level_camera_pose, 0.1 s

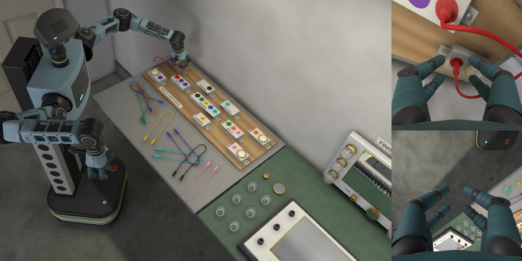R -251 1111 670, 0 100 0, 8 0 100, 20, tips 19 -18 131, 19 18 131, -19 18 131, -19 -18 131. L 15 1423 1596, 10 96 26, -93 0 37, 36, tips 19 26 131, 19 -26 131, -19 -30 132, -19 30 131. Base. Camera 1500, 6 79 61, 100 -7 0
R437778417500600500508500600020t500500500i500500500m500500500r500500500 L504856649510596526407500537036t500500500i500500500m500500500r500500500 B500500500

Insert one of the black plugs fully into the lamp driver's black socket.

L503847648510596525407500537035m500502500r500497500
